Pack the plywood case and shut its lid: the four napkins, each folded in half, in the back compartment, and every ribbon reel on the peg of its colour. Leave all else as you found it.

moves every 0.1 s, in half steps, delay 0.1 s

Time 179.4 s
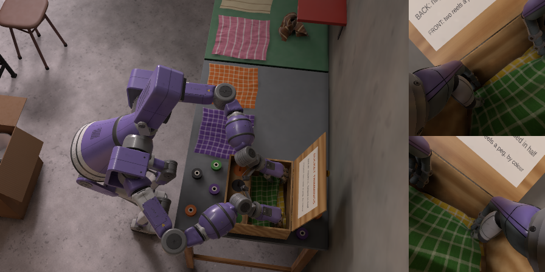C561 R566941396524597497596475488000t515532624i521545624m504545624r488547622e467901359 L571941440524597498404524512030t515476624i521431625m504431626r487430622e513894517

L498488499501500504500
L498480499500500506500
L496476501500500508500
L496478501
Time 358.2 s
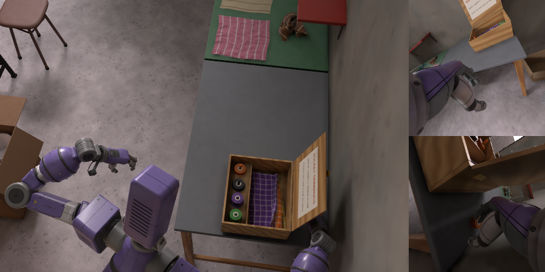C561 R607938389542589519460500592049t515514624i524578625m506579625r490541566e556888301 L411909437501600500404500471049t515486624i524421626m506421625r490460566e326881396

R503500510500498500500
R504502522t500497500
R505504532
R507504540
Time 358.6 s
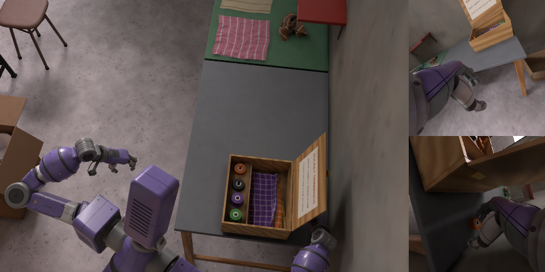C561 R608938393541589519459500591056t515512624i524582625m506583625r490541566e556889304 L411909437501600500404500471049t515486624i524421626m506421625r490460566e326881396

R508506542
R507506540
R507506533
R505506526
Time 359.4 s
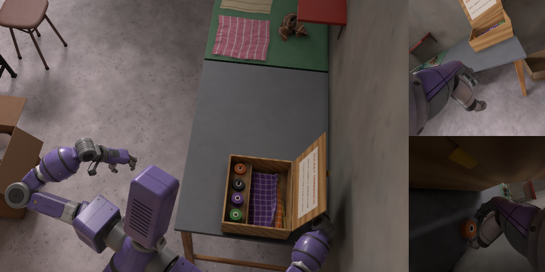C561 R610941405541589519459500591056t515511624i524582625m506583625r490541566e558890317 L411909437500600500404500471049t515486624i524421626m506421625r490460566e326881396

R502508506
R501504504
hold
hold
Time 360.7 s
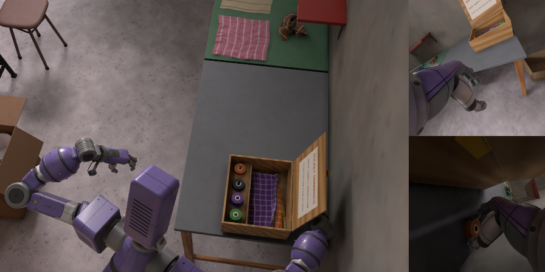C561 R611946406541589518459500591056t515511624i524582625m506583625r490541566e558892320 L411909437501600500404500471049t515486624i524421626m506421625r490460566e326881396

hold
hold
Rt500506500i500495500m500495500
hold
Ri500495500m500495500
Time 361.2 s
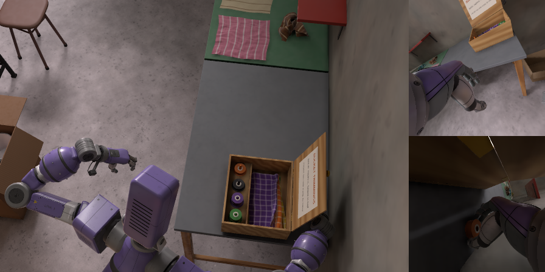C561 R611946406541589518459500591052t515513625i524580625m506581626r490541566e558893320 L411909437501600500404500471049t515486624i524421626m506421625r490460566e326881396

Rt500504500i500495500m500495500
Rt500504500i500496500m500495500
Rt500499500i500496500m500495500
Rt500503499i500499500m500499499
Rt501509499i500498500m500497499r500500498
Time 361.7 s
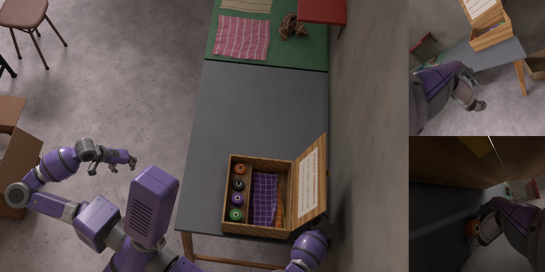C561 R611946406541589518459500591044t515516625i524575625m506575626r490541566e558893320 L411909437501600500404500471049t515486624i524421626m506421625r490460566e326881396

Rt501516497i499496499m500496498r500500497
Ri499495499m500494498
Rt501515497i499492499m500492498r500500497
Rt501514498r500500497
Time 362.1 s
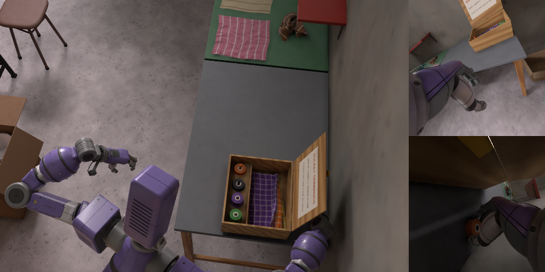C561 R611946406541589518459500591042t515519624i524575625m506576625r490541563e558893320 L411909437501600500404500471049t515486624i524421626m506421625r490460566e326881396

hold
Rr500500497
hold
hold
R500498500r500501497
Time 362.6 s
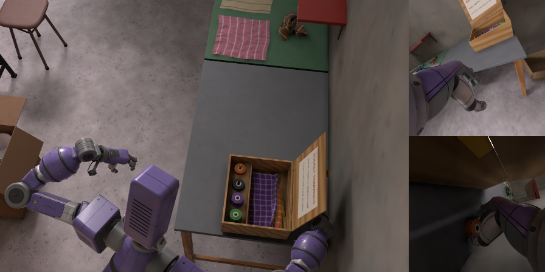C561 R611946406541589518459500591041t515518624i524575625m506575625r490541559e558893320 L411909437501600500404500471049t515486624i524421626m506421625r490460566e326881396

R499494498
R501490498502500499500
R501488496r500501499
R497488488
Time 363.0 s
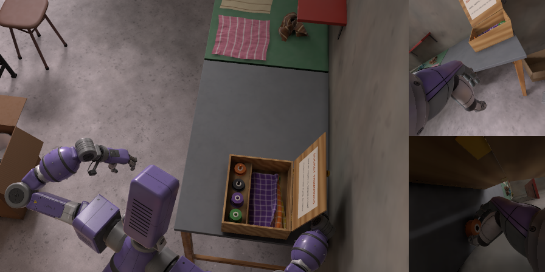C561 R611945406541589519459500591041t515518624i524575625m506575625r490542556e558893320 L411909437501600500404500471049t515486624i524421626m506421625r490460566e326881396

R495488481e500486477
R495490468
R494490456
R490492449
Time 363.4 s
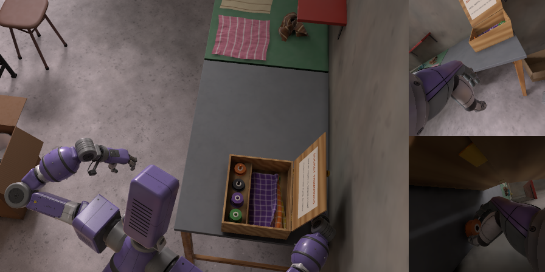C561 R610943402542589519459500591041t515518624i524575625m506575625r490542556e558890315 L411909437501600500404501471049t515486624i524421626m506421625r490460566e326881396

R489490447
R490492449
R491494453
R494496464
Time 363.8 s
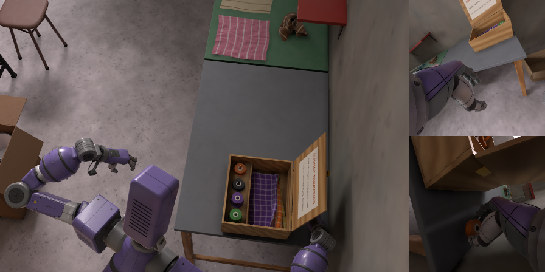C561 R608941391542589519459500591041t515518624i524575625m506575625r490542556e556890303 L411909437501600500404500471049t515486624i524421626m506421625r490460566e326881396

R495496476
R497498490
R499500496
hold
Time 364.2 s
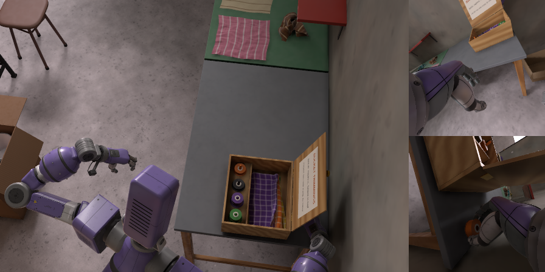C561 R607940386542589519459500591041t515518624i524575625m506575625r490542556e555889298 L411909437501600500404500471049t515486624i524421626m506421625r490460566e326881396

hold
R500498492
R496494480
R494488464500502500500
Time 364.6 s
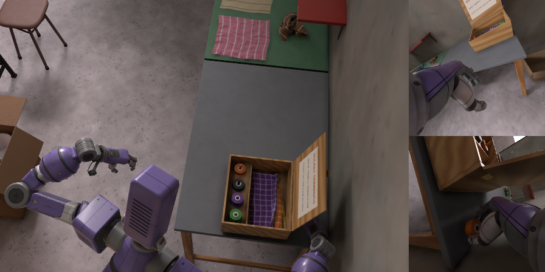C561 R607940385541589519459500591041t515518624i524575625m506575625r490542556e555889298 L411909437500600500404500471049t515486624i524421626m506421625r490460566e326881396

R491484453
R488482443500502500500
R487480439
R487478439498502501500
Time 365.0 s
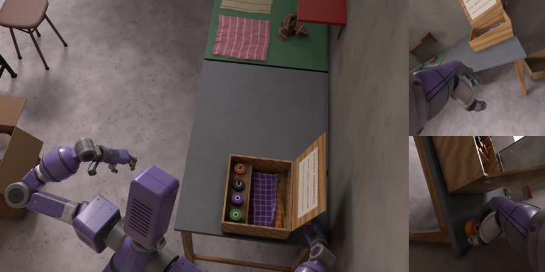C561 R605937375542589518460500592041t515518624i524575625m506575625r490542556e552888289 L411909437501600500404500471049t515486624i524421626m506421625r490460566e326881396

R486478442
R481478449500502500500
R476478453500504500500
R466476453e470502452
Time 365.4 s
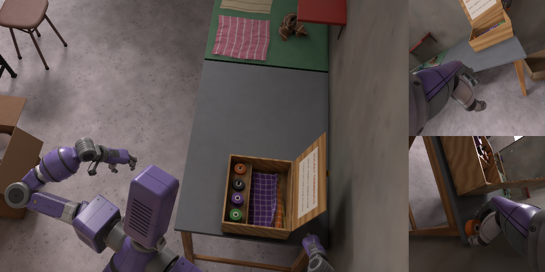C561 R602933363542589517461500592041t515518624i524575625m506575625r490542556e546887278 L411909437501600500404500471049t515486624i524421626m506421625r490460566e326881396

R460474455500504500500e465506452
R453472459501504502500e462506455
R448472465501506502500
R447472475498506501500
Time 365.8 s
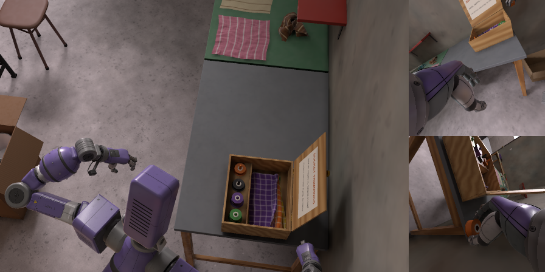C561 R594927354543589516464500593041t515518624i524575625m506575625r490542556e538888268 L411909437501600500404501471049t515486624i524421626m506421625r490460566e326881396

R449470488498506501500
R447468505500506500500
R445466518501508502500
R440464530501510502500
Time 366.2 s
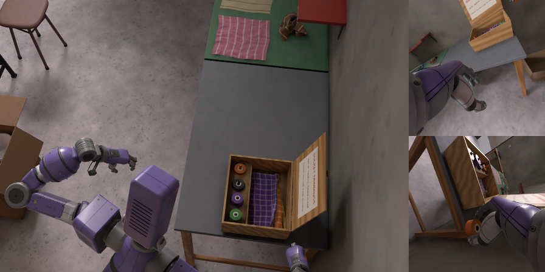C561 R583921351544589514469501595041t515518624i524575625m506575625r490542556e532887262 L411909437500600500404500471049t515486624i524421626m506421625r490460566e326881396

R438462538500510500500
R440466546500510500500
R444472551500508500500e528498525
R452482559500508500500e540502539
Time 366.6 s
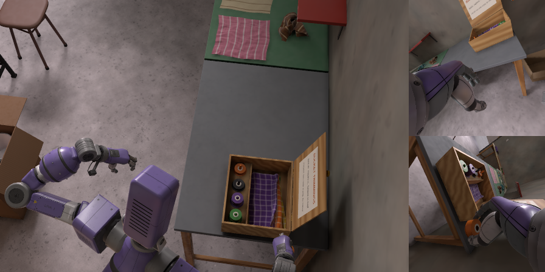C561 R570913358545589511476501597041t515518624i524575625m506575625r490542556e533886263 L411909437500600500404500471049t515486624i524421626m506421625r490460566e326881396

R458486570501506502500
R466490585501506502500
R471492596500506500500
R471494604502506499500
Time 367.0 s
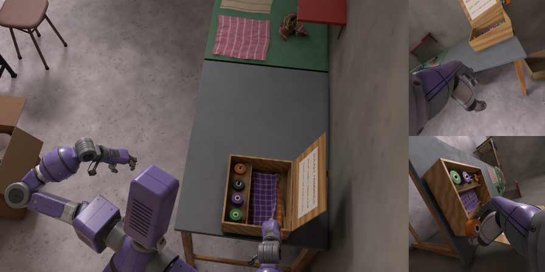C561 R561910373544589508481501598041t515518624i524575625m506575625r490542556e543885275 L411909437500600500404500471049t515486624i524421626m506421625r490460566e326881396

R472494606502504499500
R468496599500504500500
R463496589500502500500
R457498577e521492588
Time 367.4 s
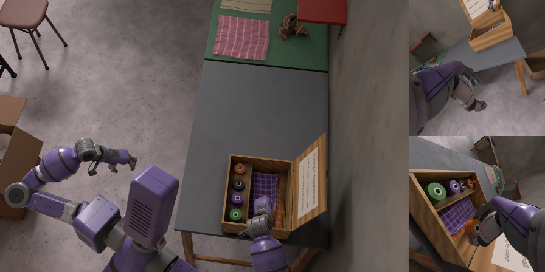C561 R554909394545589507484501599041t515518624i524575625m506575625r490542556e555885298 L411909437500600500404500471049t515486624i524421626m506421625r490460566e326881396

R451498568e513486582
R442498566502498499500
R436500568500496500500t500515498m500494499r500501500
R430500568500496500500
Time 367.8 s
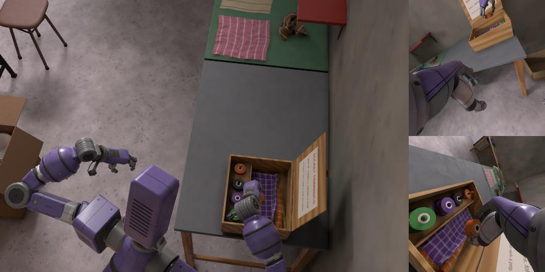C561 R544908409545589507484500599041t515518624i524575625m506575625r490542556e558882317 L411909437500600500404500471049t515486624i524421626m506421625r490460566e326881396

R425498567502496499500
R422498564502494499500e482484592
R424500561500494500500
R425500559500494500500
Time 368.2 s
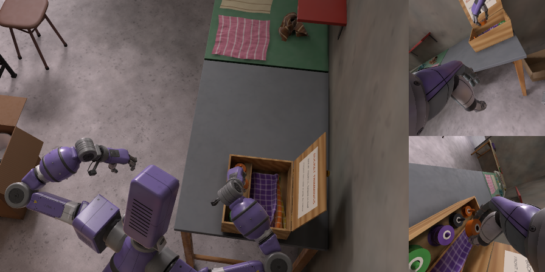C561 R529908423545589508481500598041t514519625i524575625m506575626r490543556e556881337 L411909437500600500404500471049t515486624i524421626m506421625r490460566e326881396

R428502556500494500500
R435500550502494499500
R441498542
R448500536500496500500e472488549
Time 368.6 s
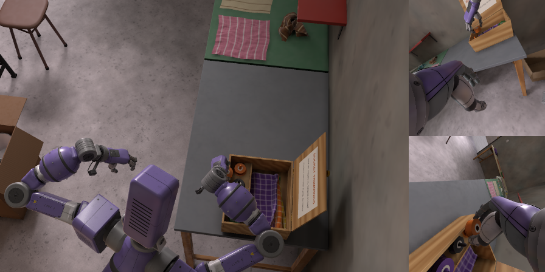C561 R513908435545589510477500597041t514519625i524575625m506575626r490543556e550879355 L411909437500600500404500471049t515486624i524421626m506421625r490460566e326881396

R458500528500496500500
R469500521
R480498512t502514497m500493498
R491500507500498500500
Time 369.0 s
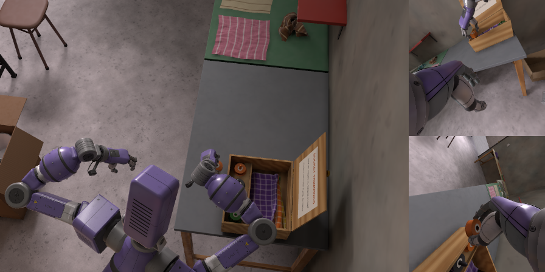C561 R504908442544589511475500597041t514519625i524575625m506575626r490543556e544877364 L411909437500600500404500471049t515486624i524421626m506421625r490460566e326881396

hold
hold
hold
B500501499
B500504494
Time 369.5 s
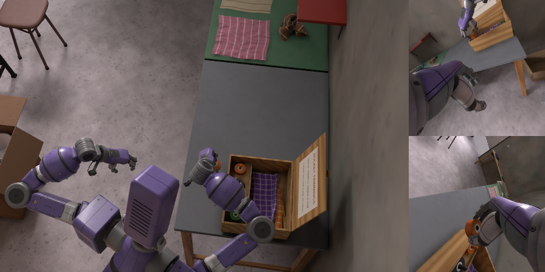C561 R503908442544589511474500597041t515519624i524575625m506575625r490543556e544877365 L411909437501600500404500471049t515486624i524421626m506421625r490460566e326881396

B500508488
B500512482
B501515476
B501519470
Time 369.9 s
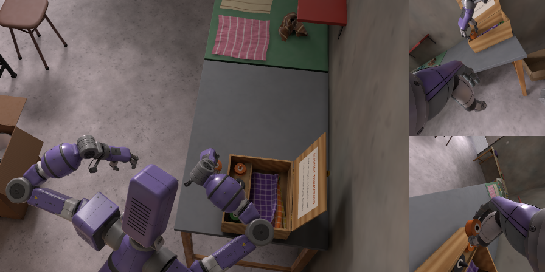C561 R504908441545589510478500598041t515519624i524575625m506575625r490543556e542877363 L412909440500600500403500474049t515486624i524421626m506421625r490460566e326881401

B501523465
B501526459
B501529454
B501531451
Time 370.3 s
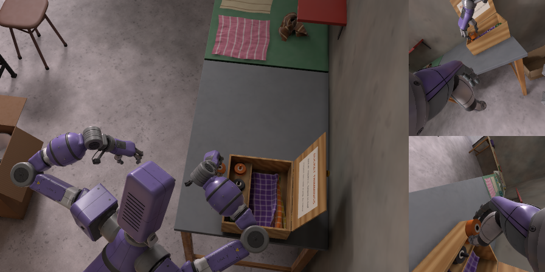C561 R508908439545589505489500599041t515519624i524575625m506575625r490543556e538877356 L417909447500600500401500485049t515486624i524421626m506421625r490460566e326881417

B502533447
B502535445
B502537442
B502538440
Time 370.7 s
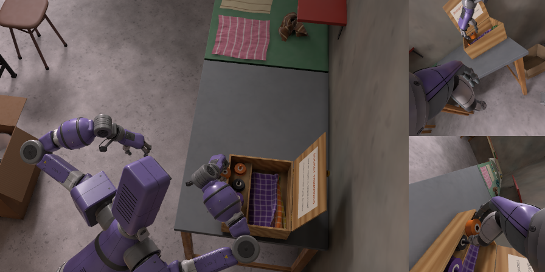C561 R514908434546589498505500600041t515519624i524575625m506575625r490543556e530877348 L424909456500600500400500501049t515486624i524421626m506421625r490460566e330881440

B503540437
B503540438
B503539439
B502538439
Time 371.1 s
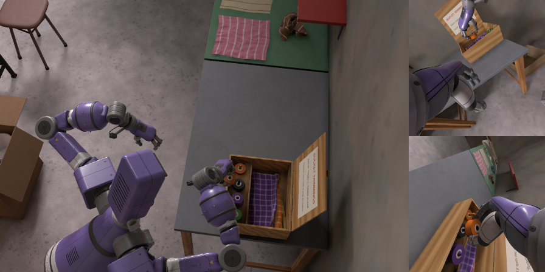C561 R519908427544589489523500597041t515519624i524575625m506575625r490543556e519877340 L435909466500600500402500519049t515486624i524421626m506421625r490460566e339881467

B502538439
B502538441
B502536445
B502533448
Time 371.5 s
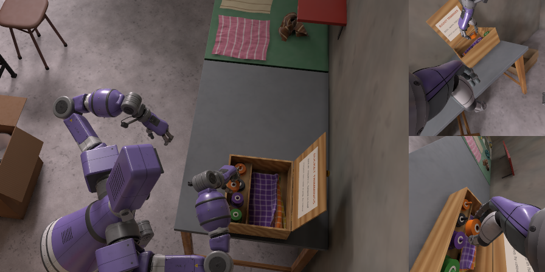C561 R522908420542589482539500592041t515519624i524575625m506575625r490543556e507877334 L446909473500600500407500536049t515486624i524421626m506421625r490460566e353881491

B502531451
B502528455
B501525460
B501522465
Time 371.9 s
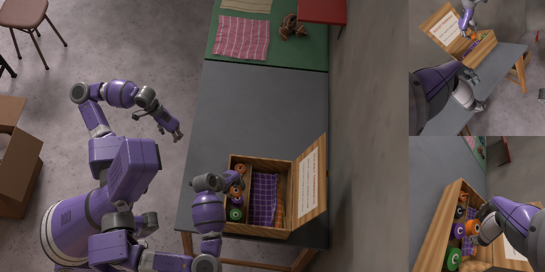C561 R524908414539589476552500586041t515519624i524575625m506575625r490543556e497877331 L457909477500600500413500549049t515486624i524421626m506421625r490460566e367881508

B500518471
B500515477
B500511484
B500507490
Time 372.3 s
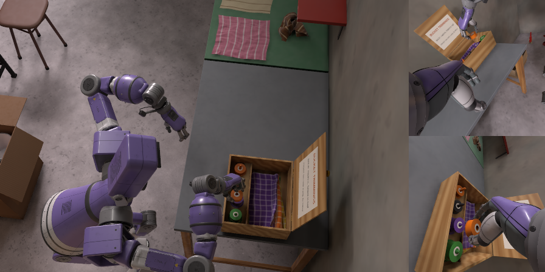C561 R525908410537589473559500581041t515519624i524575625m506575625r490543556e491877329 L462909478500600500417500555049t515486624i524421626m506421625r490460566e377881518

B500502496
B500501498
B500503496
B500507493
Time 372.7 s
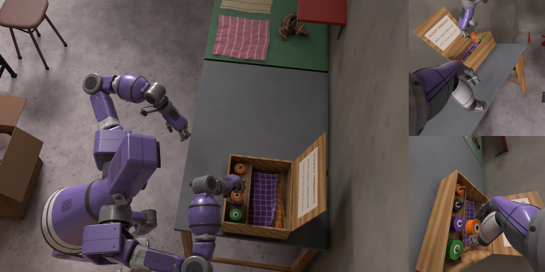C561 R525908409536589473560500580041t515519624i524575625m506575625r490543556e489877329 L464909478500600500418500557049t515486624i524421626m506421625r490460566e379881520

B499510489
B499513487
B499515484
B499518481
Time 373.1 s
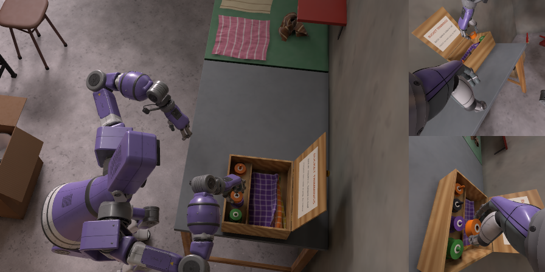C561 R525908409535589471562500578041t515519624i524575625m506575625r490543556e487877330 L466909480500600500419500559049t515486624i524421626m506421625r490460566e382881524

B498520478
B498522476
B498524474
B499527471
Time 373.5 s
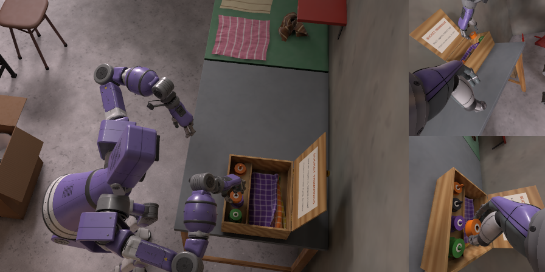C561 R524908409534589469567500574041t515519624i524575625m506575625r490543556e481877332 L470909484500600500424500564049t515486624i524421626m506421625r490460566e389881532

B499530468
B498531466
B498533465
B498534463
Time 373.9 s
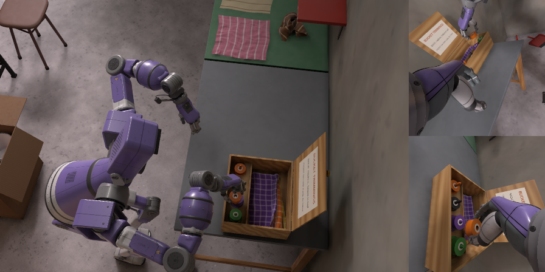C561 R523908409530589466574500567041t515519624i524575625m506575625r490543556e474877336 L476909488500600500430500572049t515486624i524421626m506421625r490460566e400881544

R500500500 B498536461
B498538459
B498538459
B498539458
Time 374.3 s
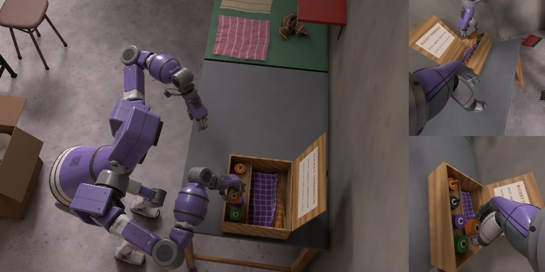C561 R522908409526589463581500558041t515519624i524575625m506575625r490543556e465877342 L485909493500600500439500579049t515486624i524421626m506421625r490460566e415881557

B498539457
B499540457
B499541456
B498541456
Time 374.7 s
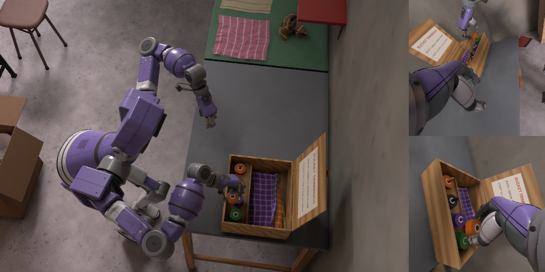C561 R521908408521589460588500547041t515519624i524575625m506575625r490543556e456877350 L495909497500600500449500586049t515486624i524421626m506421625r490460566e433881569

B498541455
B498541456
B498540457
B498540457
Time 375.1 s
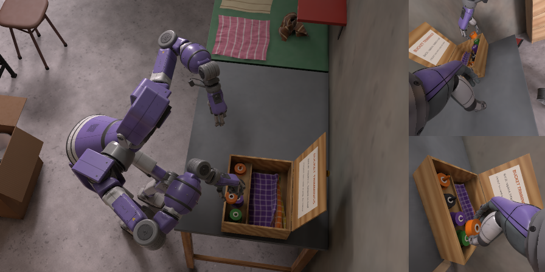C561 R520908408516589457594500535041t515519624i524575625m506575625r490543556e447877359 L505909499500600500461500592049t515486624i524421626m506421625r490460566e454881579

B498539458
B498538459
B498538459
B498536461
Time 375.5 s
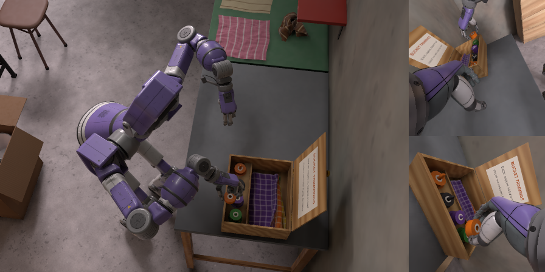C561 R519908408510589456597500523041t515519624i524575625m506575625r490543556e441877368 L516909500500600500473500596049t515486624i524421626m506421625r490460566e475881586

B498534464
B498532465
B499531466
B499529469
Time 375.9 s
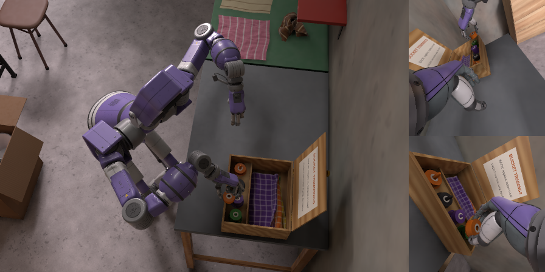C561 R518908409505589455599500513041t515519624i524575625m506575625r490543556e436877378 L525909501500600500484500599049t515486624i524421626m506421625r490460566e494881590

B498527471
B498524474
B499522476
B499519479
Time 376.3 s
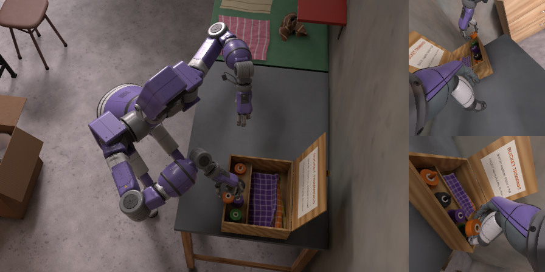C561 R517908409502589454600500504041t515519624i524575625m506575625r490543556e432877385 L532909500500600500492500600049t515486624i524421626m506421625r490460566e509881592

B499517481
B499515483
Rt502514498i499492498m500494499 B499513487
B499510490
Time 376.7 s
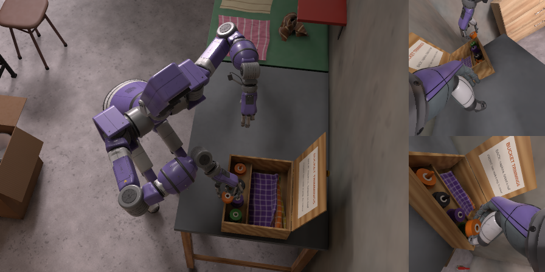C561 R517908409499589454600500499041t515519624i524575625m506575625r490543556e431877390 L536909499500600500497500600049t515486624i524421626m506421625r490460566e519881592

B499506493
B500503496
hold
hold
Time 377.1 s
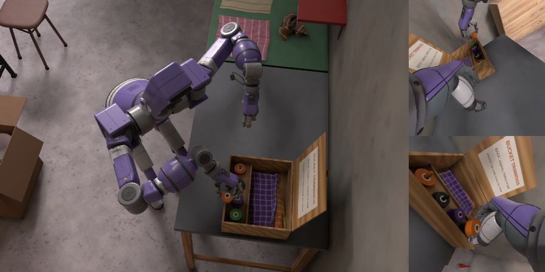C561 R516908409498589454600500497041t515518624i524574625m506575626r490543556e430877392 L537909499500600500499500600049t515486624i524421626m506421625r490460566e523881592

hold
hold
R501500502 L510500497500502500500t500504500i500496500m500496500
R503500503 L521502494499504498500
R504500507500502500500 L537504490501506496500t500503500
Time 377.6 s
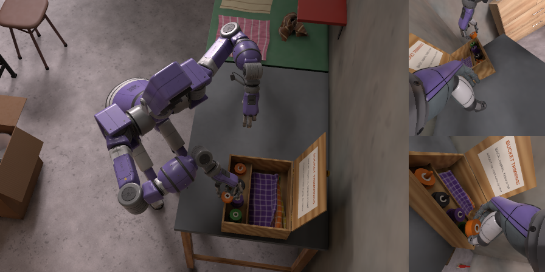C561 R516908409498589454600500497041t515518624i524574625m506575626r490543556e430877392 L538909499500600499499501600050t515486624i524421626m506421625r490460566e523881592

R505500511 L552506485500508494500
R506500515500504500500 L567508481500510492500
R506500515500504500500 L577508478500512492500
R507500517500504500500 L583508477499514490500
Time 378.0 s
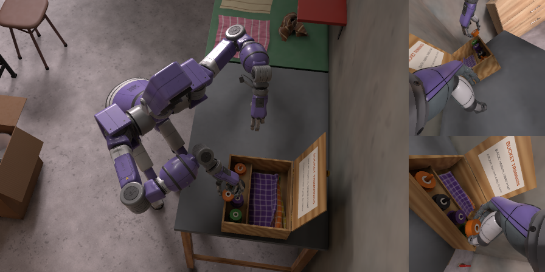C561 R517908411498589454600500496041t515518624i524574625m506575626r490543556e433877393 L549910496504600499505500600056t515489624i524417626m506418625r490460566e529881587

R507500519500504500500 L587510475499516490500
R510500522500506500500 L590512474499516488500
R511500526500506500500 L590514472499516488500
R513500532500506500500 L584514472499516488500
